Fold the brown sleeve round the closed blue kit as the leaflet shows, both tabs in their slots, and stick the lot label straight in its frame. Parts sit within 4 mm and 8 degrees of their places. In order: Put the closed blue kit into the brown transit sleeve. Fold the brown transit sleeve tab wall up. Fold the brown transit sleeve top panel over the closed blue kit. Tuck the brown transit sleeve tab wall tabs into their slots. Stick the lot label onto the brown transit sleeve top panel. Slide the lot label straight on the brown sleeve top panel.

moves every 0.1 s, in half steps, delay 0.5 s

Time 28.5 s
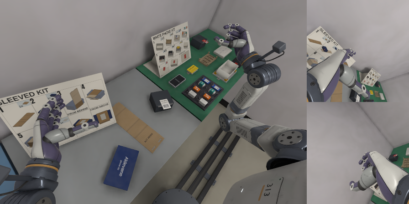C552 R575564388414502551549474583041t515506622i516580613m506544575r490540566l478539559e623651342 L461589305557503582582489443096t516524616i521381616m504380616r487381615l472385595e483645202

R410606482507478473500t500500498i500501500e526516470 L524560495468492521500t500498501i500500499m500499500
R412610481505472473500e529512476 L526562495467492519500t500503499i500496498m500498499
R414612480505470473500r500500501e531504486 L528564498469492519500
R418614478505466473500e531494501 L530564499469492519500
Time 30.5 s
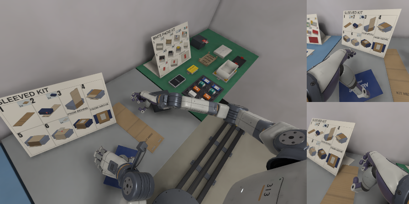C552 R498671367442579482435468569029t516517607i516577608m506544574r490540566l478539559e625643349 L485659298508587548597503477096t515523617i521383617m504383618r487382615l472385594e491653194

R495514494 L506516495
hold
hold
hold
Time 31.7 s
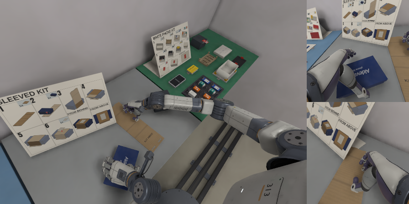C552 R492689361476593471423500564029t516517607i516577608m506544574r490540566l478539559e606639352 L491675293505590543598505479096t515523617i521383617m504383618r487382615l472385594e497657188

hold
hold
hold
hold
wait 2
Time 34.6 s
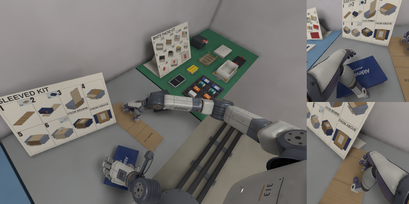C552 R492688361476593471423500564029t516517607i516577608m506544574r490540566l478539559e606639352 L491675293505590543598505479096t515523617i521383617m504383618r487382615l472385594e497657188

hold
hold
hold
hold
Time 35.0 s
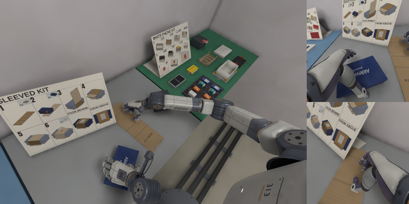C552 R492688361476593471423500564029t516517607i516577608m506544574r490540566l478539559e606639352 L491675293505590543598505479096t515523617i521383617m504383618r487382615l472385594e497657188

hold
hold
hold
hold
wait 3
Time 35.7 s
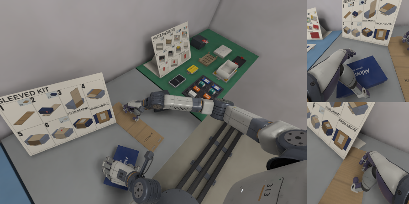C552 R492688361476593471423500564029t516517607i516577608m506544574r490540566l478539559e606639352 L491675293505590543598505479096t515523617i521383617m504383618r487382615l472385594e497657188

hold
hold
hold
hold
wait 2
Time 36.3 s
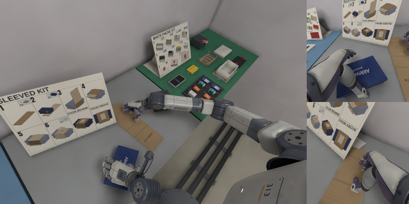C552 R492688361476593471423500564029t516517607i516577608m506544574r490540566l478539559e606639352 L491675293505590543598505479096t515523617i521383617m504383618r487382615l472385594e497657188

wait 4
R501502502501500497500 L500502500i500501501m500500501l500501501
R504512505506498493500 L497512499t500497501i500502501m500501500r500501501
R508522507511498491500 L496522500t500493503i500504502
R509530511515498489500 L496530500t500500501i500501500m500501500
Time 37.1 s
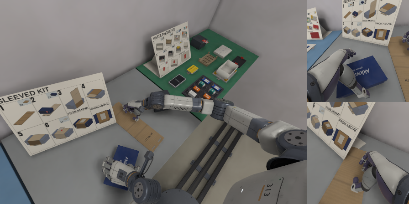C552 R492688361476593471423500564029t516517607i516577608m506544574r490540566l478539559e606639352 L491675293505590543598505479096t515523617i521383617m504383618r487382615l472385594e497657188

R511532510515498489500 L497532499i500499500m500500501e501500493
R508530507 L497532499t500503499
R504524505505502496500 L498526501t500496501i500505503m500505503r500506504l500506504
R507516506502506499500 L500516500t500485506i500513507m500512506r500512506l500511508
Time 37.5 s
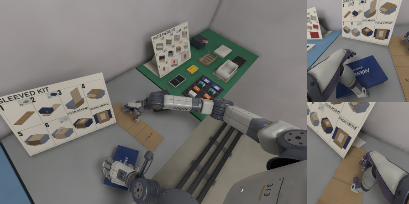C552 R493690362479594473422500563029t516517607i516577608m506544574r490540566l478539559e605639352 L491677293505590543598505479096t515522617i521384618m504383619r487383615l472386595e497657188

R515510509500510500500 Lt500489505i500513506m500512505r500513505l500510507
R521510512500514500500 Lt500496503i500513504m500511503r500512502l500499500
R523510516499516498500 L501504502497500499500t500505497i500501500m500511501
R521508517499516498500 Li500498499m500501500r500499500
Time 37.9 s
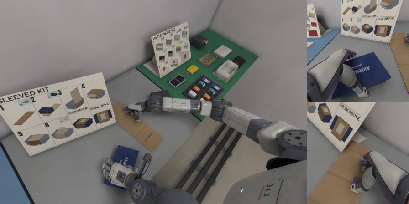C552 R495696364485597481422500562029t516517607i516577607m506544574r490540566l478539559e604640351 L490683293505590543598505479096t515522618i521384619m504384620r487383616l472386595e498657186

R520508515499516498500i499501501 Lt499480507i500505502m500500501r500501500l499504503
R518500511500514500500 Lt500465510i500510503m500502500
R512490508500510500500 Lm500504500r500504501
R505478506 Lt499474506i499511503m500506500r500506501
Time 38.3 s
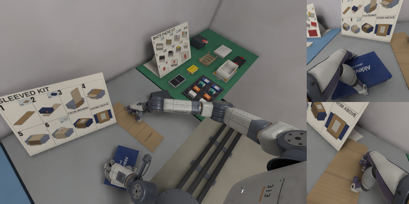C552 R497697366483597483427499568028t517517607i516577607m506544574r490540566l478539559e606641350 L490684293504590543597506478096t516520620i521396625m504398625r487398621l473392600e498658186

R502472504e503484512 Lt498476505i499513503m500507500
R500480500 Lt498475505i500514504m500507501l500504502
Lt498473505r501506501
hold
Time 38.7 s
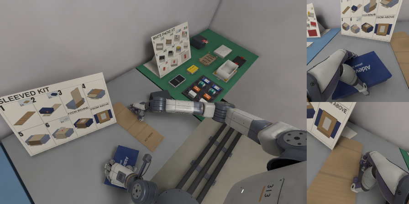C552 R501696368481597484434499575029t516517607i516577608m506544574r490540566l478539559e609642350 L490684293505591542597505478096t516517621i521395624m504397625r487397621l472393600e498658186

R498500501 Lt498470505i499514503
Lt497469505i499515503m501507500r500506501
Lt497468505
Lt497467505i500516503m500508500
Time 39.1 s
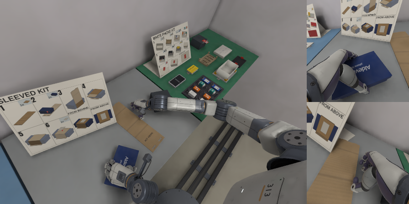C552 R502692368481597485435500576029t516517607i516577608m506544574r490540566l478539559e610640351 L490684293504591542597506478096t516516622i521396625m504398625r487398621l472393601e498658186

hold
hold
hold
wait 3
Lt496467505m501508501r501507501
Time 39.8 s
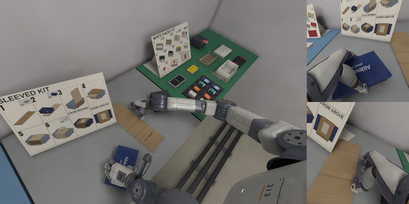C552 R501692368481597484435500576029t516517607i516577608m506544574r490540566l478539559e610640351 L490684293504591542597506478096t517516622i521397625m504398625r487399621l473394601e498657186

hold
hold
hold
hold
hold
Lt495467505l500503502
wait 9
Lt495468505i500515504l500502501
hold
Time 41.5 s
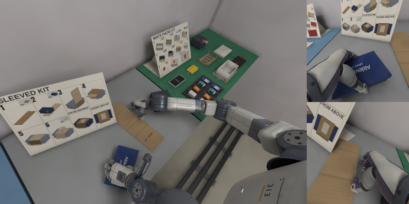C552 R501692368481597484435500576029t516517607i516577608m506544574r490540566l478539559e610640351 L490684293504591542597505478096t516516622i521397625m504398625r488399621l473393601e498658186

hold
hold
hold
hold
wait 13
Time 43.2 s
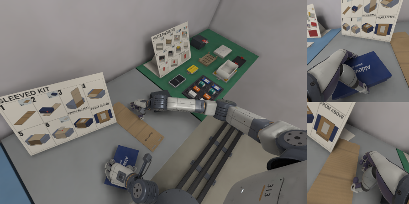C552 R501692368481597484435500576029t516517607i516577608m506544574r490540566l478539559e610640351 L490684293504591542597506479096t516516622i521396625m504398626r488399621l473393601e498658186

hold
hold
hold
Lt495469505i500517504r500508502
hold
hold
hold
Lr501507501l499501501
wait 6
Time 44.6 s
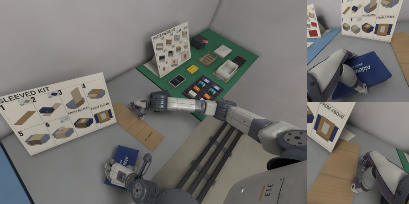C552 R501692368481597484435500576029t516517607i516577608m506544574r490540566l478539559e610640351 L490684293504591542598506479096t516516622i522396625m504398626r488399622l473393601e498658186

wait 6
R487504495500490500500
R475508489500480500500
R469514485500474500500
R469518485500474500500
R478520490500482500500
R489522494500490500500 Lt496470505i499517504l500501501
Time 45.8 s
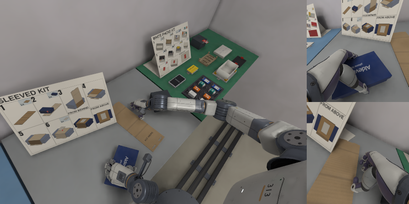C552 R501692368481597484435500576029t516517607i516577608m506544574r490540566l478539559e610640351 L490684293504591542598506479096t516516622i522396625m504398626r488399622l473393601e498658186

R497520499
R500518500
hold
Ri500500501
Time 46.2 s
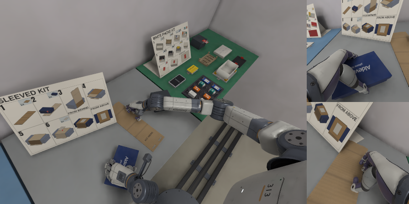C552 R496695365485597481422500563029t516517607i516577608m506544574r490540566l478539559e605639351 L490684293504591542598506479096t516516622i522396625m504398626r488399622l473393601e498658186

hold
hold
R505512502499504498500
R507510506499506498500
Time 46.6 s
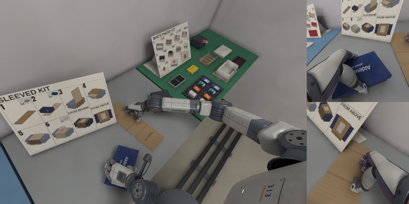C552 R495697365484597481421499561028t516517606i516577607m506544574r490540566l478539559e603640351 L490684293504590542598506479096t516516622i521396625m504398626r488399622l473393601e498658186

R510510508499508498500i499501501
R513510509499510498500i499502501
R513510509499510498500
R510510508499508498500
hold
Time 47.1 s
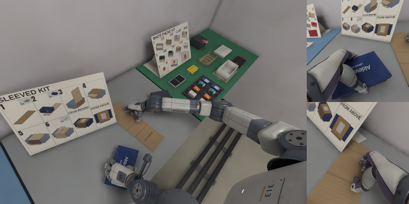C552 R495697365484597481421499561028t516517606i516576607m506544574r490540566l478539559e604640350 L490684293504590542598506479096t516516622i521396625m504398626r488399622l473393601e498658186

R504510505
hold
Lt497471505m500509501
Ri499502502
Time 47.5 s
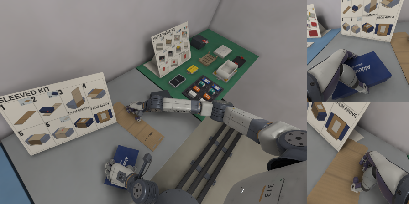C552 R496697366483597482425499566028t516517607i516577607m506544574r490540566l478539559e605640350 L490684293504590542598506479096t516516622i521396625m504398626r488399622l473393601e498658186

hold
hold
R508510503499504498500
R512510508499508498500
R518510511499514498500
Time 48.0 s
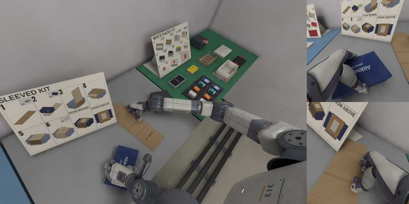C552 R497697367483597482426499567029t516517607i516577607m506544574r490540566l478539559e606641350 L490684293504591542598506479096t516516622i521396625m504398626r488399622l473393601e498658186

R522510514499516498500
R521502512499514498500
R515490509498510496500i499500501
R507480506i500500501
R502474504i500499500
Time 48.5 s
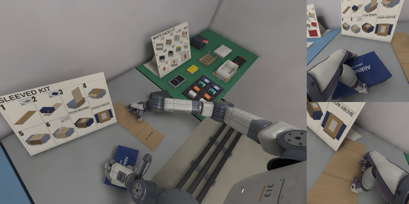C552 R498697368482597483428499569029t516517607i516577608m506544574r490540566l478539559e606641350 L490684293504590542598506479096t516516622i521396625m504398626r488399622l473393601e498658186

R501480502500502500500i500499499
R500490500
hold
hold
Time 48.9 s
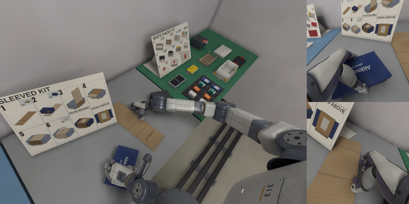C552 R502695370482597484434500575029t516517607i516578609m506544574r490540566l478539559e609641350 L490684293504591542598506479096t516516622i521396625m504398626r488399622l473393601e498658186

hold
hold
R496502502
hold
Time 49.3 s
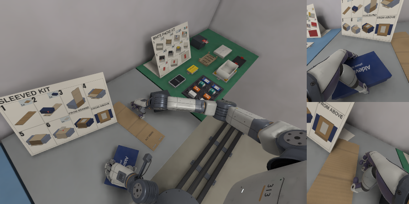C552 R502692370482597484435500576029t516517607i516577608m506544574r490540566l478539559e610640351 L490684293504591542598506479096t516516622i521396625m504398626r488399622l473393601e498658186

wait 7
Rt501499503i500502504
Rt502492512i498511513
Rt501483516i499521515
Rt499476512i500522510 Lt497472505i500518504r500508501l499501501
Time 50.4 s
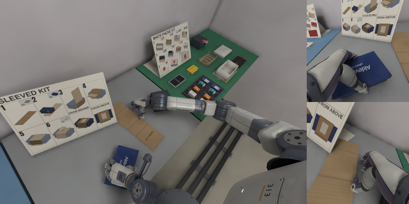C552 R501692370482597484435500576029t516517607i516577608m506544574r490540566l478539559e609640351 L490684293504591542598506479096t516516622i521396625m504398626r488399622l473393601e498658186

Rt498480504i501511503
Rt499490500i501506500
Rt499496499
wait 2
R496500500503492501500t500505502i500490502
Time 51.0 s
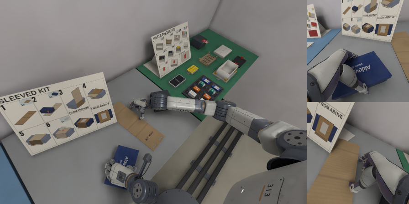C552 R501692370482597484435500576058t517499624i514600624m506544574r490540566l478539559e609640351 L490684293504591542598506479096t516516622i521396625m504398626r488399622l473393601e498658186

R491498500507482501500t500512502i500483502
R485496500514470502500t500511501i500485501e500484513
R481496498520458504500t500511500i500489500e499478516
R479494497522452505500t500509500i500490500
R479494497522450505500t500511500i500496500
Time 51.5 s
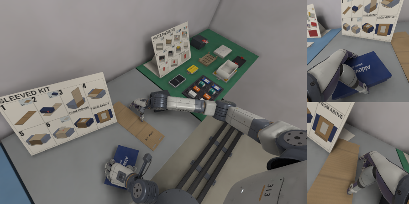C552 R501692370482597485434500575072t515488623i515605624m506544574r490540566l478539559e609640351 L490684293504591542598506479096t516516622i521396625m504399626r487399622l473393601e498658186

R477494497522452505500t500510500i500496500
R477496497522450505500t500501500i500496500r500500499
R479496497522450505500t500508499i500486498m500500498r500501498l501500498
R479494498522450505500t500502500i500499500m500500501r500501500l501500500
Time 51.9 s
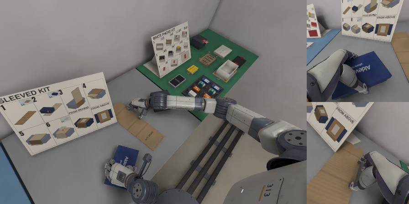C552 R499691370483598490421493561050t515501625i515587626m506544574r490540566l478539559e609638353 L490684293504591542598506479096t516516622i521396625m504399626r487399622l473393601e498658186

R479494498522450505500t500499500i500503500r500500501l500500501
R477494497522450505500t500499500i500506500
R479494497522450505500
R479494497522450505500
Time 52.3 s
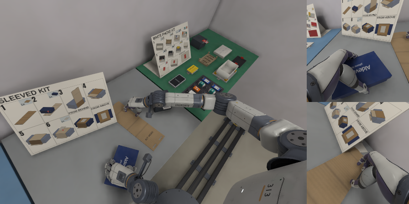C552 R494690369481598500405481523035t515511625i515578626m506544574r490540566l478539559e607633356 L490684293504591542598506479096t516516622i521396625m504399626r487399622l473393601e498658186

R479494497522450505500
R478496495522450505500
R479498498521452503500
R481500498520458504500
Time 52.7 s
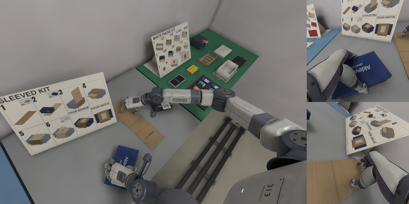C552 R489689369476597508404477486033t515513625i515579625m506544575r490540566l478539560e603628358 L490684293504591542598506479096t516516622i521396625m504399626r487399622l473393601e498658186

R481510493514470502500
R482524490507484501500
R488528492
R494526496
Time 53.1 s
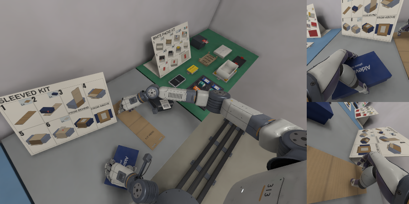C552 R485687368469594514415479451033t515514624i515579625m506544575r490540566l478539560e597629356 L490684293504591542598506479096t516516622i521396625m504399626r487399622l473393601e498658186

R497520499
R500524500
hold
Ri499501501 Lt497473505i499518503m501509500
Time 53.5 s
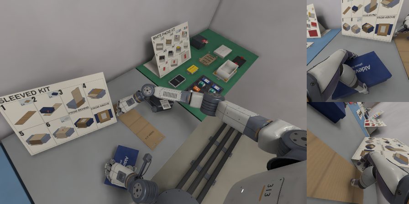C552 R482689367465592515426482435033t515514624i515579625m506544575r490540566l478539560e589631352 L490684293504591542598506479096t516516622i521396625m504399626r487399622l473393601e498658186

R497522503t503501501 Li499518504
Lr500509502
Rt503501501
R499520503t503501501 Ll500501500
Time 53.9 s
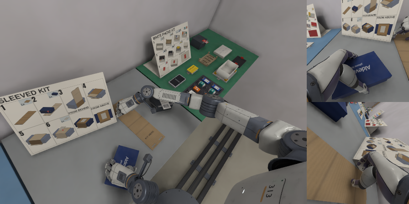C552 R481691366464592516426483435033t513514624i515579625m506544575r490540566l478539560e588632351 L491684293504590542597506478096t516516622i522396625m504398626r487399622l473393601e498658186

R499514503t504501500 Lr501507501
R497510503t504498500i500502499 Ll500499499
R497510503 Ll500497498
R499508503t504495501i500504500 Lt497473505l499501501
R502510504t504495501i500505500
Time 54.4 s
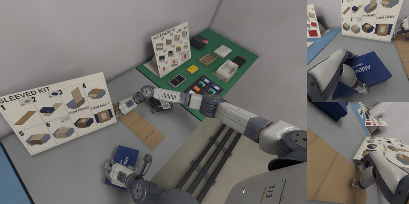C552 R481691366465592516426483435033t513514624i515580626m506544575r490540566l478539560e588632351 L491684293504590542597506478096t516516622i521396625m504398626r487399622l473393601e498658186

Rt503492500i500507500
R502510505t503491500i500506500
R502510505t503488500i500507500
R502510505t503487500i500506500
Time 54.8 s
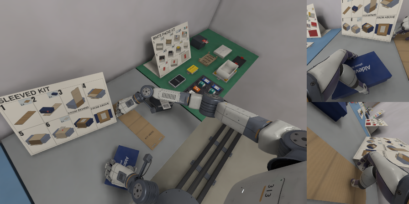C552 R481691367465592516426483435033t515514624i515580625m506544575r490540566l478539560e588632351 L490684293504590542597506479096t516516621i521396625m504399626r488399622l473392599e498658186

R503510507t504485499i500507499
R503510507t504487499
R503510507t504487499i500506499
Rt504490499
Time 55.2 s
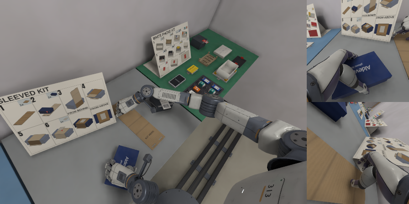C552 R481691367464592516426483435038t515512624i515585625m506544575r490540566l478539560e588632351 L490684293504590542597506479096t516516621i522396625m504399626r488399622l472394601e498658186

R505510506t504490499i500506500
Rt504493499
Rt504493499i500505500
R502508505t504496499
